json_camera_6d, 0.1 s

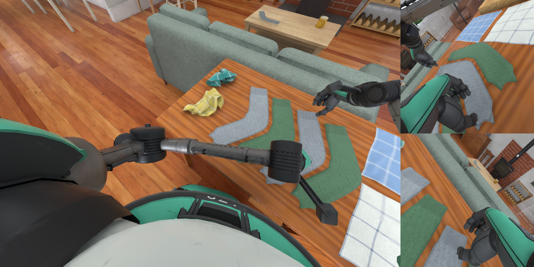R 467 -101 529, 4 46 88, 26 -86 44, 40, tips 15 20 124, 21 74 125, 4 75 126, -12 75 122, -28 77 109. L 260 114 424, 3 48 88, -91 38 -17, 40, tips 15 -20 124, 21 -74 125, 4 -75 126, -12 -75 122, -28 -77 109. Base. Head 15 55. Camera 1278, -3 -47 -88
{"right": {"position": [0.467, -0.101, 0.529], "rotation": [-0.964, -0.217, 0.153, 0.263, -0.858, 0.440], "gripper": 0.040, "thumb": [0.015, 0.020, 0.124], "index": [0.021, 0.074, 0.125], "middle": [0.004, 0.075, 0.126], "ring": [-0.012, 0.075, 0.122], "little": [-0.028, 0.077, 0.109]}, "left": {"position": [0.260, 0.114, 0.424], "rotation": [0.413, 0.795, -0.445, -0.910, 0.377, -0.172], "gripper": 0.040, "thumb": [0.015, -0.020, 0.124], "index": [0.021, -0.074, 0.125], "middle": [0.004, -0.075, 0.126], "ring": [-0.012, -0.075, 0.122], "little": [-0.028, -0.077, 0.109]}, "base": [0.000, 0.000, 0.000], "head": [0.261, 0.961]}

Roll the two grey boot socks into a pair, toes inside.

{"right": {"position": [0.465, -0.088, 0.553], "rotation": [-0.961, -0.219, 0.167, 0.272, -0.854, 0.444], "gripper": 0.040, "thumb": [0.015, 0.019, 0.124], "index": [0.021, 0.075, 0.125], "middle": [0.004, 0.075, 0.126], "ring": [-0.012, 0.075, 0.122], "little": [-0.028, 0.077, 0.109]}, "left": {"position": [0.264, 0.126, 0.447], "rotation": [0.413, 0.794, -0.446, -0.910, 0.377, -0.170], "gripper": 0.040, "thumb": [0.015, -0.019, 0.124], "index": [0.021, -0.075, 0.125], "middle": [0.004, -0.075, 0.126], "ring": [-0.012, -0.075, 0.122], "little": [-0.028, -0.077, 0.109]}, "base": [0.000, 0.000, 0.000], "head": [0.260, 0.961]}
